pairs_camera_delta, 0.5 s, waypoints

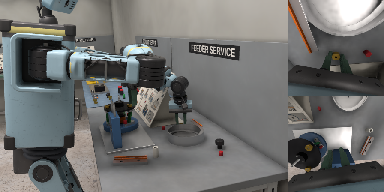R -48 27 1186, 5 97 25, 41 20 -89, 23. L 187 140 1352, 9 92 38, -99 4 14, 25. Base. Camera 494, -6 -97 -24

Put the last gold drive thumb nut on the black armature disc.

R: position x=+0 y=+0 z=+1 | L: position x=-9 y=-7 z=-12 rotation rx=-0.4 ry=-0.1 rz=+0.2 grip=-25 | base forward=+0 left=+0 turn_left=+0.0
